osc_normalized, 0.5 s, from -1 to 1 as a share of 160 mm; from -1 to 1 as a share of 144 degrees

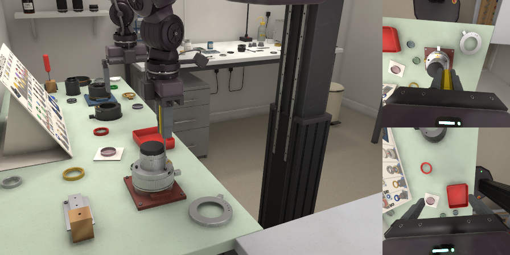R 380 -201 174, 0 0 -100, -100 0 0, 110. L 387 136 170, 0 -1 -100, 2 100 -1, 20. Base. Camera 611 774 471, -38 -84 -40, -91 41 1

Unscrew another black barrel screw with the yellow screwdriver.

[0.000, 0.000, 0.000, 0.000, 0.000, 0.000, -1.00, 0.002, 0.002, 0.074, 0.002, -0.001, -0.230, 1.00, 0.000, 0.000, 0.000]
